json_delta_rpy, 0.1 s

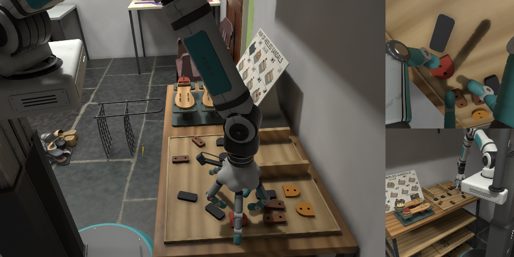R 506 -286 856, 0 1 -100, 100 -5 0, 55, tips 0 -35 137, 113 -37 129, 21 29 137, -21 29 137, -113 -36 129. Base. Camera 297 -762 1442, 17 81 -56, 97 -24 -4

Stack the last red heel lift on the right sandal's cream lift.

{"arm": {"position": {"x": 0.0, "y": -4.1, "z": -5.5}, "rotation": {"roll": 0.0, "pitch": 0.0, "yaw": 0.3}}}
